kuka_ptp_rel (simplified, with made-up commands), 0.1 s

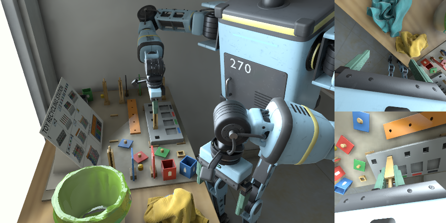R joints 106 75 -123 133 -112 67 -88, 293 -334 142, 0 1 -100, -51 -86 -1, 19. L joints 92 37 -74 86 80 -98 47, 535 227 269, 0 0 -100, 0 -100 0, 110. Torso joints 491. Base. Camera 908 465 771, -55 -64 -54, -76 65 1

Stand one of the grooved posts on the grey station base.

R: PTP_REL {A1 -0.63, A2 -0.34, A3 -0.17, A4 -0.42, A5 -0.58, A6 -0.58, A7 0.22}
R: GRIP(0.0)
